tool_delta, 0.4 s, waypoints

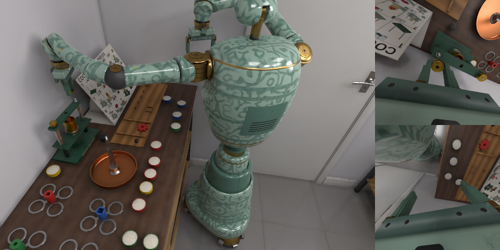R 82 518 1093, 1 100 0, -96 1 -27, 110. L -495 628 903, 1 100 0, 7 0 -100, 29. Base. Camera 892, 3 67 74, 100 -4 0

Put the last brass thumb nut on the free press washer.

R500500500 L509501517501500499471 B500500500
